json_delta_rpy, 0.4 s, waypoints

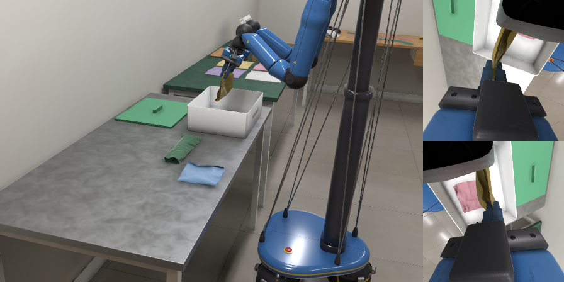R 482 -63 1086, 39 8 -92, 92 -4 39, 3. L 483 51 1085, 39 -8 -92, -92 -4 -39, 10. Base. Camera -75 2051 1612, 27 -88 -38, -95 -31 4

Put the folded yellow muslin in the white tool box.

{"right": {"position": {"x": -0.9, "y": 1.3, "z": 0.5}, "rotation": {"roll": -0.1, "pitch": -0.1, "yaw": 0.0}, "grip": 0.00}, "left": {"position": {"x": -0.5, "y": 1.4, "z": -0.1}, "rotation": {"roll": -0.1, "pitch": -0.1, "yaw": 0.0}, "grip": 0.07}, "base": {"forward": 36.4, "left": -76.4, "turn_left": -0.2}}
